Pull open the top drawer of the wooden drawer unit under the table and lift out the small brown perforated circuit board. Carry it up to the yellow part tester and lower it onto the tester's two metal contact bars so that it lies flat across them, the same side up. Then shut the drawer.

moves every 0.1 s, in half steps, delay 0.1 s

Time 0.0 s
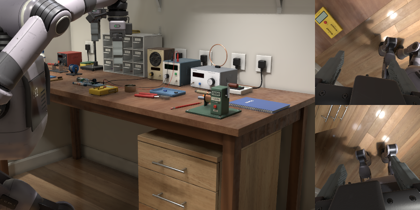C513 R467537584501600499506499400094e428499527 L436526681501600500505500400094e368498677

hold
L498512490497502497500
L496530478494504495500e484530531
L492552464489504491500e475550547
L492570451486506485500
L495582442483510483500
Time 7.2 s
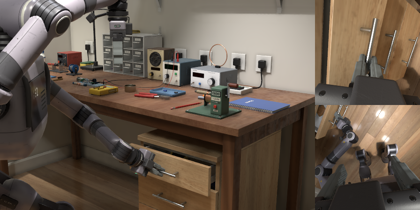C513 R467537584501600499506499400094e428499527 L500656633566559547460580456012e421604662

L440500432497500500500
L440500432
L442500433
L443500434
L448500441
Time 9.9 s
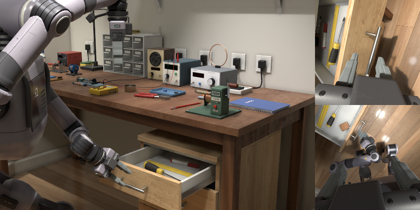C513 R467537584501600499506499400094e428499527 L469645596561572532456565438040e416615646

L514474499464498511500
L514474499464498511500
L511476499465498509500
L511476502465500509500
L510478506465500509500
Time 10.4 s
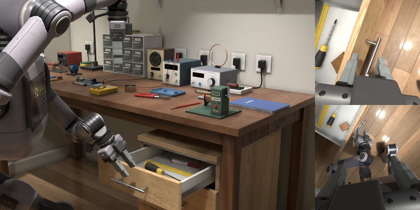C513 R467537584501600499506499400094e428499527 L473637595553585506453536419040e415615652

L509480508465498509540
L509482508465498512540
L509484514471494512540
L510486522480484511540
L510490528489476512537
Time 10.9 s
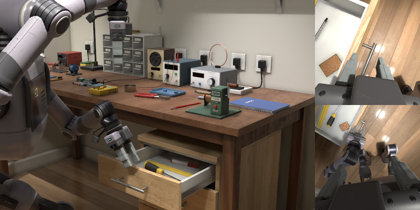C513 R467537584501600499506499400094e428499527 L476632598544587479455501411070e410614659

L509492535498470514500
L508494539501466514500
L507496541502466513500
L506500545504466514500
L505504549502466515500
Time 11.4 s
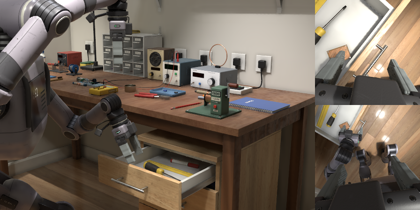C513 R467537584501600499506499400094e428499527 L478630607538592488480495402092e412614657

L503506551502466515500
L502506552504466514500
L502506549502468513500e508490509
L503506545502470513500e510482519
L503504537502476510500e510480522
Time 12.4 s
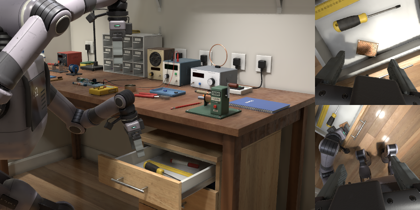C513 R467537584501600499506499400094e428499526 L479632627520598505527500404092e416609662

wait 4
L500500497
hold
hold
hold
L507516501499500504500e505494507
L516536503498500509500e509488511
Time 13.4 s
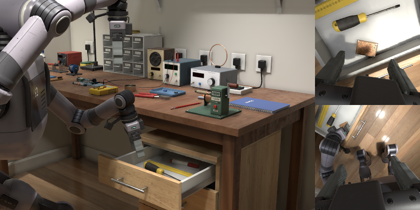C513 R467537584501600499506499400094e428499527 L479632626520598505527499404092e416608662

L523556507498500514500e511492499
L523566507496500517500e512498486
L519570503497498513500
L514566502499500507500
L507558501
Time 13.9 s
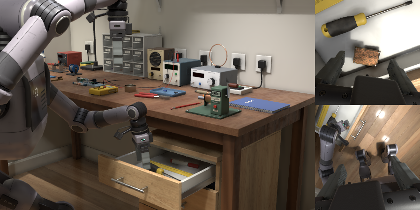C513 R467537585501600499506499400094e428499527 L484649628507600502528500404092e419608659

L503548500
L500536500
L500526500
L500514500
hold
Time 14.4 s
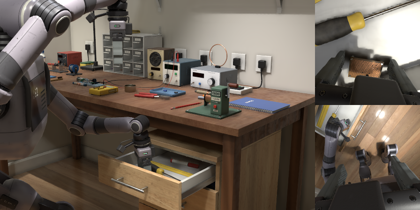C513 R467537584501600499506499400094e428499527 L485659628506600503527501404092e417610658

hold
L500498500500500500473
hold
hold
hold
hold
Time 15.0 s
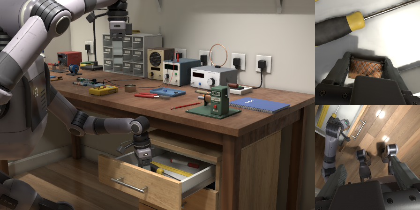C513 R467537584501600499506499400094e428499526 L485660628507600503527501404069e417610658

hold
L500500500500498500494
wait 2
L502482504
L505462507
L505438512
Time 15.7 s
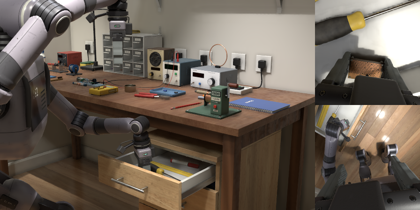C513 R467537584501600499506499400094e428499527 L485657628507600503528501404069e418609659

L502418515
L493404523e515472529
L477402530500498500500e509458550
L460408534499492502500e499448568
L446416538500488503500e490440576
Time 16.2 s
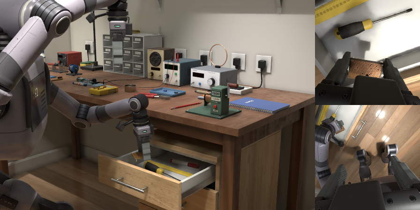C513 R467537584501600499506499400094e428499527 L484636633508600502529500404069e420603666

L433424540500488503500e476436580
L425430541500488503500e464432580
L421434542499488502500e454424580
L421436542499488502500e448428569
L421434542499486504500e443444556
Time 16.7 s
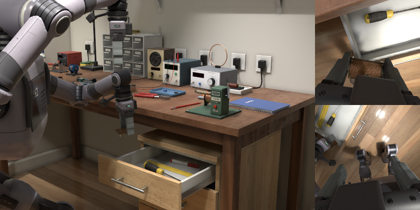C513 R467537584501600499506499400094e428499526 L464612645508600503540500408069e409581691

L422434544499486504500
L425438549500486503500
L429440557500486503500
L434442567500486503500
L438446574499486502500
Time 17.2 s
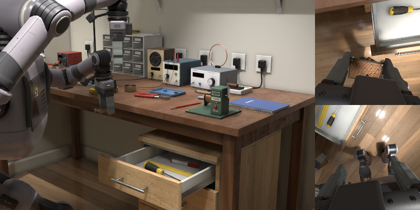C513 R467537584501600499506499400094e428499526 L446595657506600504551500414069e394568701

L447452582499484502500
L457458589499484502500e377380486
L466464597499484502500e400412474
L474470602500484500500
L485478606502486501500
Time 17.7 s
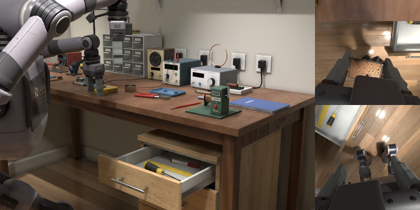C513 R467537584501600499506499400094e428499526 L432581683505600504564500423069e358536700

L492486607502486501500
L498492609502486501500
L503494609503488500500
L507498602503490500500
L506500587502490501500
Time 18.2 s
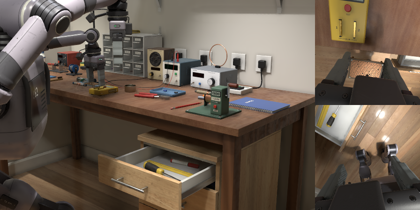C513 R467537584501600499506499400094e428499526 L430578710505600505572500430069e356534699

L504500565502492501500
L503500542
L503500521500498500500
hold
hold
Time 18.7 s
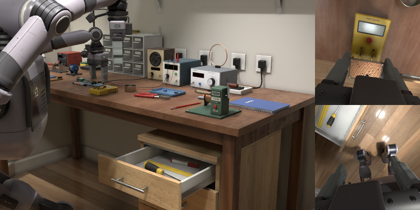C513 R467537584501600499506499400094e428499526 L430578726504600505576500435069e361537700

hold
L508512509502500501500
L513524519
L511528518
L508522509501500498500
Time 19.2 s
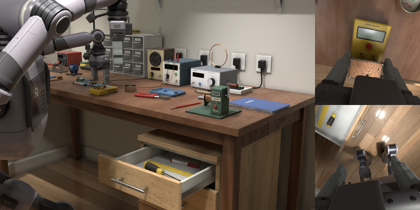C513 R467537585501600499506499400094e428499526 L432582729504600505576501435069e363539701

L505518504
L502518501
L500516500
L500514500
L500510500
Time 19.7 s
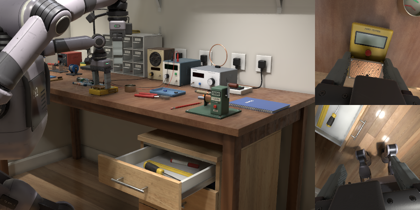C513 R467537584501600499506499400094e428499526 L433586729505600506576501435069e363539701

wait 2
L502502501500500500500
hold
L500502500
hold
L500500500
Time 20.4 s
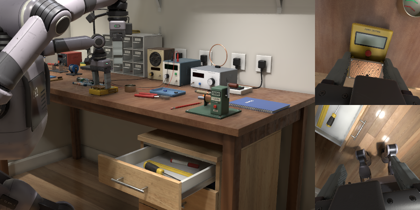C513 R467537584501600499506499400094e428499526 L433586730505600506576500435069e363539701

hold
hold
hold
hold
L500500500500500500518
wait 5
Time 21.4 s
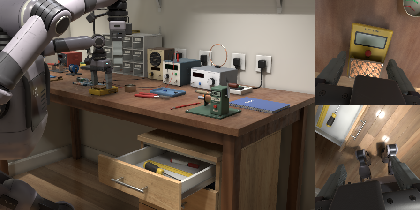C513 R467537584501600499506499400094e428499526 L433586730505600506576500435087e363539701

L498488499500500503500
L497466497
L496452483501500498500
L496446459502502494500
L499460431504502493500
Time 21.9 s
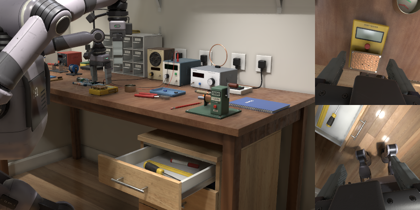C513 R467537584501600499506499400094e428499526 L432576725506600507575500434087e361537701

L504492408505502488500
L508516396505502486500
L513526394505502486500
L520534398505502486460
L526540400506502484460
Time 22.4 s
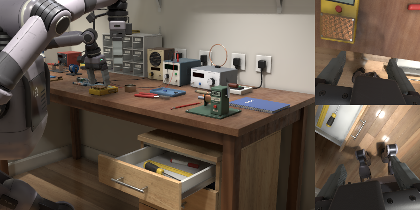C513 R467537584501600499506499400094e428499527 L435578701517598513574496433087e354534698

L534546403506504484460
L542550409506504484500
L547556419504502483500
L552560426504502483460
L558562431505504486460
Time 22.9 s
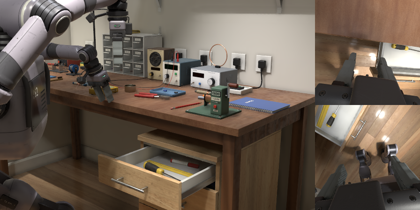C513 R467537584501600499506499400094e428499527 L446592676532593518572489431032e364540702

L561566436505504486474
L561566439506502484500
L561566439506502484500e582610476
L558566436506502484500e577594464
L550562430507502482500e569590454
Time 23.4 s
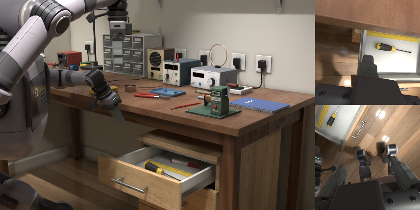C513 R467537584501600499506499400094e428499526 L464613657546586523568483429000e393575699

L540558421507504482500e561586445
L530552414506504484500e555580437
L518544407506502484500e552574431
L504536400507502485500e550566427
L493528398507502485500
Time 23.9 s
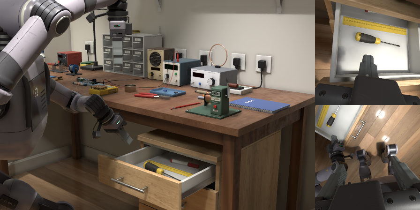C513 R467537584501600499506499400094e428499527 L471627632558577527563479426000e409597681

L486520397506502484500
L482522399506502484500
L482530402506504484500e524542415
L488548423506504484500e511532435
L497566458505502486500e493524465
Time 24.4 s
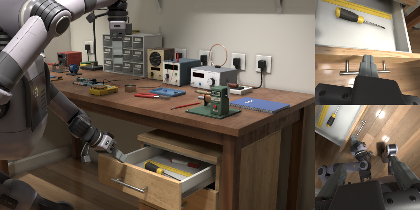C513 R467537584501600499506499400094e428499527 L467634607568566530558475423000e416608662

L503566484504502490500
L504550498502502494500
L503530503
hold
L500502500500500500500
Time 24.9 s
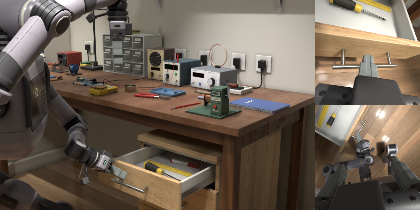C513 R467537584501600499506499400094e428499527 L467647604573560532556474421000e413613657

hold
hold
L509500511
L520500523500500497500
L526498528
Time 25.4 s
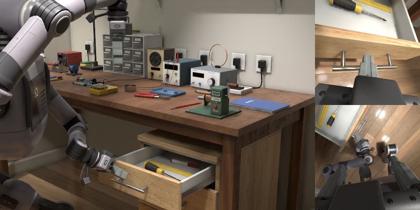C513 R467537584501600499506499400094e428499527 L469647607574560532556473421000e413612659

L528498529500502497500
L532500536e505478531
L543500548
L551500557
L558500567
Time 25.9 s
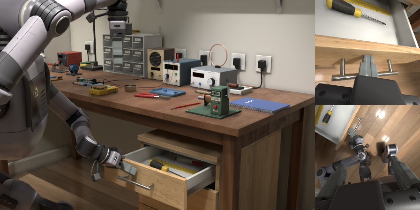C513 R467537584501600499506499400094e428499526 L477647615575559530554472421000e414608666

L565500572
L566500576
L566498576e505466531
L565498575e507468525
L560498568e507474519
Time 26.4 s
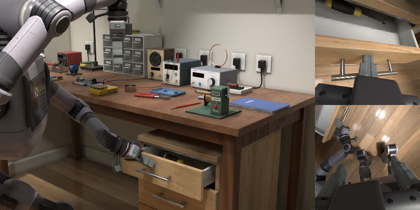C513 R467537584501600499506499400094e428499526 L494647635575559530554472421000e413600675

L552498562
L543498551
L534498540503498500500
L523500528
L515500519
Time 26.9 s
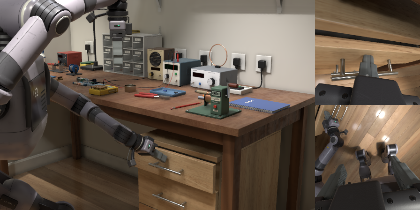C513 R467537584501600499506499400094e428499527 L506647648574559531555472421000e415595679

L511500512
L509500511
L509500511
L506500508
L505500504
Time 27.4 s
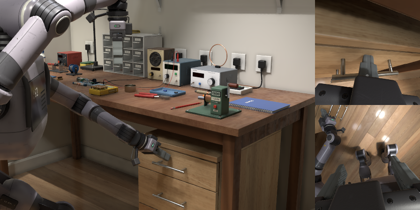C513 R467537584501600499506499400094e428499527 L509647652574559531555473421000e415594679

hold
hold
L488498487
L471494467500500500540
L454494446500500500540e495508496
L443492437500500500540e497512492
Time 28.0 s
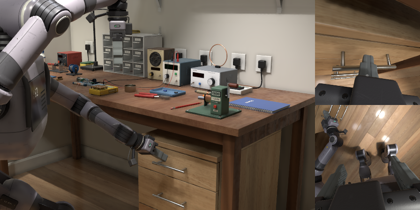C513 R467537584501600499506499400094e428499527 L505646647574559531555473421000e415595679

L440490435500500500540e496516489
L445490439500500500540
L458490450500500500540
L468494464500500500540
L483498480500500500540
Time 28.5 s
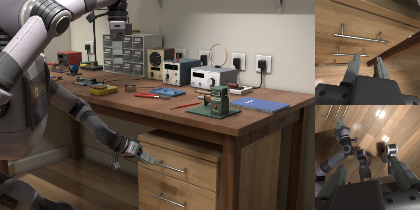C513 R467537584501600499506499400094e428499526 L491643631574559531555473421040e414599676

L495500493500500500540
L500500500500500500524
hold
hold
hold
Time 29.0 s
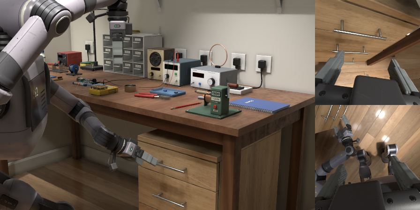C513 R467537584501600499506499400094e428499526 L490643629575559531555472421094e414600675

hold
hold
hold
hold
hold
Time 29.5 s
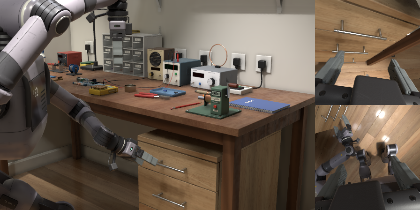C513 R467537584501600499506499400094e428499526 L490643629575559531555472421094e414600675

done
